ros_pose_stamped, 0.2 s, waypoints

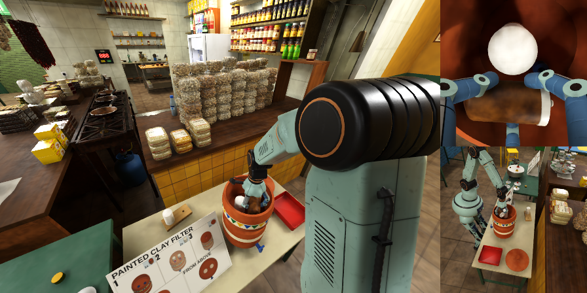R 364 -102 306, 0 0 -100, 42 -91 0, 50, tips 0 -29 144, 21 11 143, -41 22 147. Base. Camera 52 177 889, 76 -31 -58, -38 -92 0
pose: {position: {x: 0.3644, y: -0.1016, z: 0.3059}, orientation: {x: -0.976, y: -0.216, z: 0.001, w: 0.001}}
gripper: {position: 0.0504}
thumb: {thumb_x: 0.0000, thumb_y: -0.0290, thumb_z: 0.1441}
index: {index_x: 0.0214, index_y: 0.0109, index_z: 0.1429}
middle: {middle_x: -0.0411, middle_y: 0.0219, middle_z: 0.1468}
base: {forward: 0.0000, left: 0.0000, turn_left: 0.000}

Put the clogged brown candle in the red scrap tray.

pose: {position: {x: 0.3652, y: -0.1028, z: 0.3692}, orientation: {x: -0.976, y: -0.216, z: 0.001, w: -0.002}}
gripper: {position: 0.0326}
thumb: {thumb_x: 0.0000, thumb_y: -0.0085, thumb_z: 0.1354}
index: {index_x: 0.0000, index_y: 0.0005, index_z: 0.1320}
middle: {middle_x: 0.0016, middle_y: -0.0007, middle_z: 0.1288}
base: {forward: 0.0002, left: -0.0001, turn_left: 0.000}
